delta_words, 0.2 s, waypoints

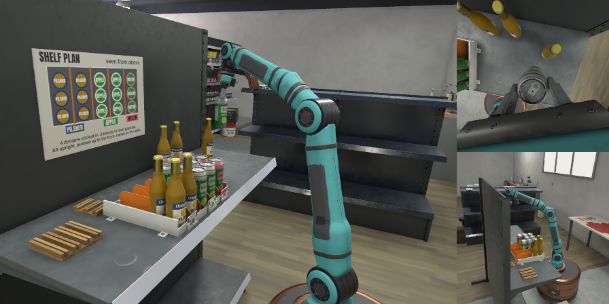R -26 150 1457, -17 98 0, 1 0 100, 57. Base. Camera 460, 1 26 96, 100 -4 0

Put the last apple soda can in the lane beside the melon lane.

R left 30 down 11 near 124 ccw 4 close 10 B500501500
